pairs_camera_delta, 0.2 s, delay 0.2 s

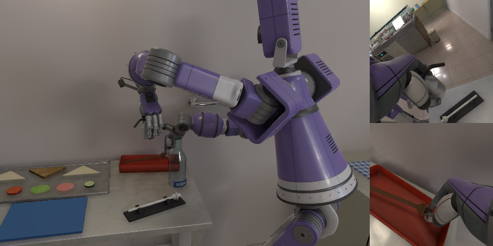R -89 152 1534, -22 95 20, -25 -26 93, 1, tips 16 35 124, 16 57 125, 7 45 63, -11 43 56. L -128 32 1114, -2 94 34, -40 -32 86, 38, tips 16 -20 124, 22 -74 126, 5 -72 125, -13 -67 122. Base. Camera 1522, 2 -94 -35

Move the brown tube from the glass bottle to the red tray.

R: position x=-1 y=+32 z=+10 rotation rx=-0.4 ry=-0.6 rz=+0.1 grip=-1 thumb thumb_x=+2 thumb_y=+20 thumb_z=-7 index index_x=+3 index_y=-19 index_z=-8 middle middle_x=+0 middle_y=-1 middle_z=+1 ring ring_x=+0 ring_y=+0 ring_z=+0 | L: position x=+0 y=-1 z=+0 grip=-15 thumb thumb_x=+5 thumb_y=-43 thumb_z=-18 index index_x=-2 index_y=+28 index_z=-8 middle middle_x=+0 middle_y=+17 middle_z=-7 ring ring_x=+0 ring_y=+0 ring_z=+0 | base forward=+0 left=+0 turn_left=+0.0
